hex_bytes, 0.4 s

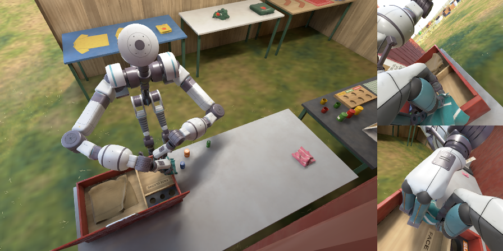R -161 1241 584, -2 100 -1, 92 3 38, 0, tips 22 51 151, 30 70 154, 6 67 153. L -192 1241 657, -2 99 -14, 92 7 37, 0, tips 21 -50 152, 30 -70 154, 6 -69 153. Base. Camera 1369, 0 78 62, 100 0 0

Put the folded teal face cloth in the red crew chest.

7FB6FA938800800800FFF800800800800800800800800800820708942800800800FFF800800800800800800800800800800800800
